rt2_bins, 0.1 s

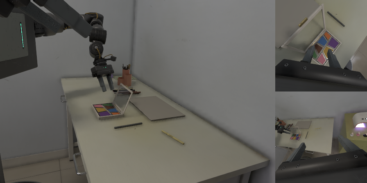R 502 -362 417, 57 60 -56, 73 -69 -1, 110. L 444 266 117, 37 -28 -88, -56 -83 3, 44. Camera 652 -715 420, -5 95 -30, 100 7 6

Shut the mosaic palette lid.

0 128 128 128 128 128 128 0 136 129 138 131 129 160 154
